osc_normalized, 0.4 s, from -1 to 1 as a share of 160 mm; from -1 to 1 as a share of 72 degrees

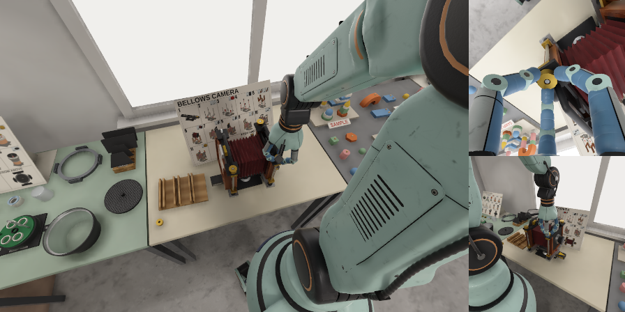R 276 -109 256, 0 0 -100, 98 19 0, 21, tips 0 -18 147, 17 9 147, -15 10 147. Base. Camera 33 177 771, 50 -26 -83, -46 -89 0

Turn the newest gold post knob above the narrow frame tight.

[0.001, 0.002, 0.003, 0.006, -0.001, -0.593, 0.93, 0.000, 0.038, -0.015, -0.043, -0.024, -0.024, 0.039, -0.026, -0.022, 0.000, 0.000, 0.000]
